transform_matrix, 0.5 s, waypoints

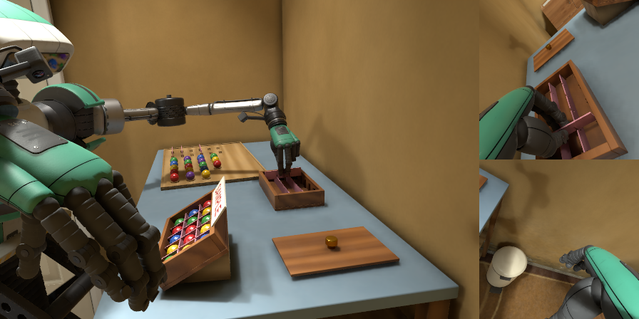R 520 -377 216, 0 0 -100, 100 0 0, 96, tips 15 -12 123, 21 106 124, 4 106 125, -13 107 122, -28 104 102. L 622 387 55, 8 -7 -99, -40 91 -10, 0, tips 14 -39 124, 24 -52 125, 6 -53 125, -10 -41 57, -22 -42 51. Base. Camera 700 -593 377, -20 94 -28, 98 19 -5
right matrix: 0.000 1.000 -0.001 0.520 1.000 0.000 0.000 -0.377 0.000 -0.001 -1.000 0.216; gripper: 0.096; thumb: 0.015 -0.012 0.123; index: 0.021 0.106 0.124; middle: 0.004 0.106 0.125; ring: -0.013 0.107 0.122; little: -0.028 0.104 0.102
left matrix: -0.915 -0.397 0.076 0.622 -0.402 0.913 -0.071 0.387 -0.041 -0.095 -0.995 0.055; gripper: 0.000; thumb: 0.014 -0.039 0.124; index: 0.024 -0.052 0.125; middle: 0.006 -0.053 0.125; ring: -0.010 -0.041 0.057; little: -0.022 -0.042 0.051
base: 0.000 0.000 0.000

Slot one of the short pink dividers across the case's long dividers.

right matrix: 0.000 1.000 0.000 0.520 1.000 0.000 -0.001 -0.377 -0.001 0.000 -1.000 0.216
left matrix: -0.915 -0.400 0.050 0.623 -0.403 0.912 -0.079 0.388 -0.014 -0.092 -0.996 0.042; thumb: 0.016 -0.048 0.121; index: 0.022 -0.048 0.124; middle: 0.006 -0.050 0.123; little: -0.022 -0.041 0.051
